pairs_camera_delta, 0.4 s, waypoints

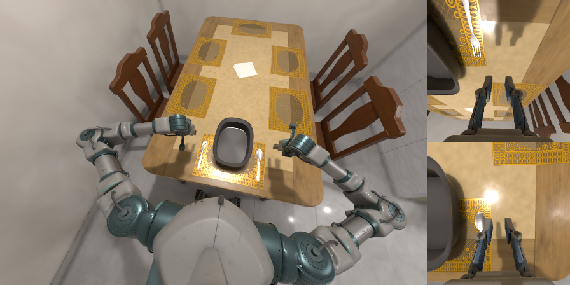R 340 26 746, 7 7 100, 98 16 -8, 24. L -124 -59 786, 8 7 99, -98 -19 9, 26. Base. Camera 1576, 0 -44 -90

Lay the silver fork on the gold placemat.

done
